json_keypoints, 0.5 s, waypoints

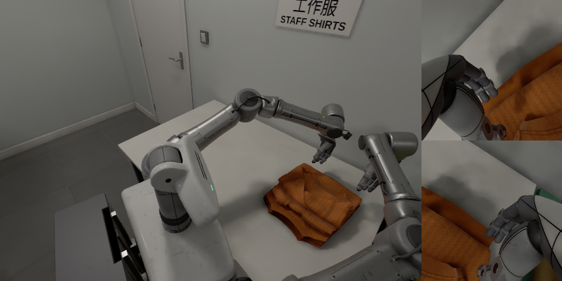R 769 -124 129, -46 -2 -89, 88 5 -46, 45, tips 14 20 134, 25 81 136, 6 81 135, -11 82 131. L 757 62 124, -46 -3 -89, -89 -5 46, 45, tips 14 -20 134, 25 -81 135, 6 -81 135, -11 -82 131. Base. Camera -3 -257 792, 40 67 -63, 85 -53 -2
{"right": {"points": [824.4, -121.6, 235.0, 740.2, -125.9, 143.7, 797.4, -122.9, 113.7], "thumb": [13.6, 20.3, 133.9], "index": [24.6, 81.1, 135.6], "middle": [6.1, 81.3, 135.2], "ring": [-11.4, 81.9, 131.2]}, "left": {"points": [812.5, 65.4, 231.0, 728.5, 60.7, 139.5, 786.2, 63.9, 109.5], "thumb": [13.6, -19.9, 133.9], "index": [24.8, -81.0, 135.3], "middle": [6.3, -81.4, 135.0], "ring": [-11.0, -82.0, 131.0]}, "base": [0.0, 0.0, 0.000]}

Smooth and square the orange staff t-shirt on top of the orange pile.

{"right": {"points": [821.6, -121.0, 177.0, 736.6, -122.0, 86.3, 793.6, -121.2, 55.9], "thumb": [14.0, 20.6, 134.5], "index": [24.5, 81.1, 135.6], "middle": [6.1, 80.9, 135.4], "ring": [-11.4, 81.7, 131.2]}, "left": {"points": [810.0, 66.7, 170.2, 725.1, 59.3, 79.6, 782.4, 64.1, 49.0], "thumb": [14.0, -19.7, 133.8], "index": [24.8, -81.1, 135.2], "middle": [6.3, -81.2, 134.9], "ring": [-11.0, -81.8, 131.0]}, "base": [0.1, 0.0, 0.000]}
